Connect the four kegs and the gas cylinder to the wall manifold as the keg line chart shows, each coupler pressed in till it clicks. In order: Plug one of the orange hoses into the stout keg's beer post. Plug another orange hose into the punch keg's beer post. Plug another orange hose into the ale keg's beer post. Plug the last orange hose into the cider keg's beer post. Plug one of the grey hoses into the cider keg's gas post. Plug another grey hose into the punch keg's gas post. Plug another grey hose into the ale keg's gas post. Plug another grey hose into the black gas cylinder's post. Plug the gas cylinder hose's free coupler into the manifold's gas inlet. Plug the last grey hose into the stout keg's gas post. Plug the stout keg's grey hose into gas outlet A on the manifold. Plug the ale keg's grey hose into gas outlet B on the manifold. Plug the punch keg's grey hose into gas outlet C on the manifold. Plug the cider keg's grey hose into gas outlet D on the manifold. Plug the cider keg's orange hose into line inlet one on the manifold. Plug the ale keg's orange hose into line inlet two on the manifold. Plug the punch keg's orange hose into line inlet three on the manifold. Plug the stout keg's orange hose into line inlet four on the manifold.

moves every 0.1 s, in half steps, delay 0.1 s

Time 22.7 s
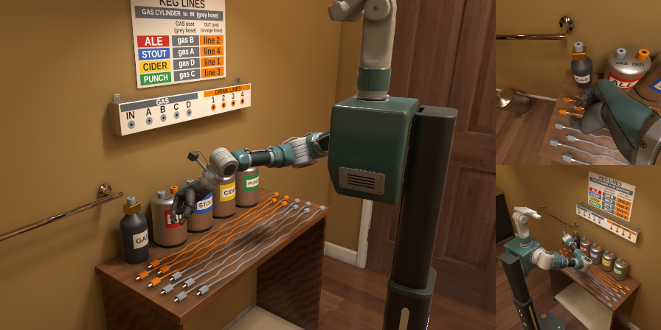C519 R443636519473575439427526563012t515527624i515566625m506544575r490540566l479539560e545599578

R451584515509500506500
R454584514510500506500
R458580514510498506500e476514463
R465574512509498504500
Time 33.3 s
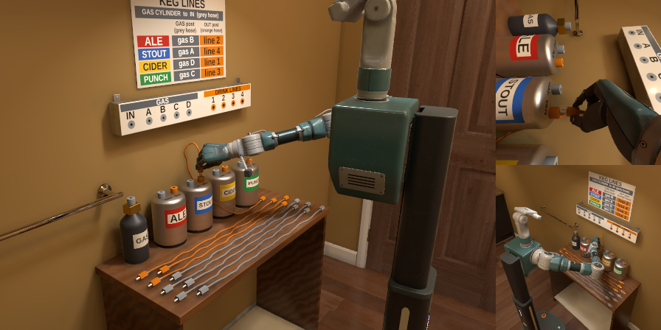C519 R453620602442560555420470448005t514531625i520557626m507545562r490544556l478542551e579578601

hold
R501498498504500500500
R501498498508500501500
R499498497513500501500t508523492i500479491
R499500497513500501500
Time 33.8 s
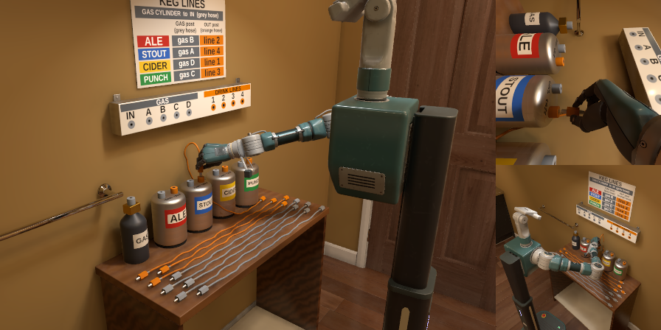C519 R453620602442558557420472447005t514531625i520557626m507545562r490544556l478542551e579578601

Ri501480492
Rt503524492i504481492
hold
Rt499523492
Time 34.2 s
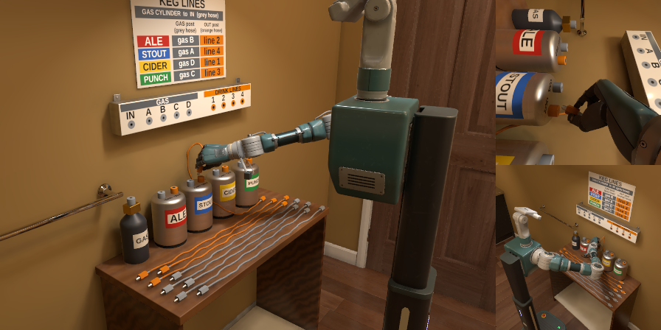C519 R452620602442555559420474446006t520530625i518558626m507545562r490544556l478542551e579579601

Ri500479490
hold
hold
Rt505523492i501479491
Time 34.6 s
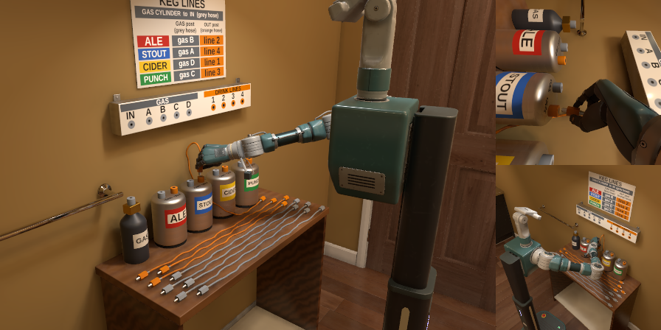C519 R452620602442555559420474446005t515531625i518558625m507545562r490544556l478542551e579579601

hold
hold
hold
R500498496504500495500
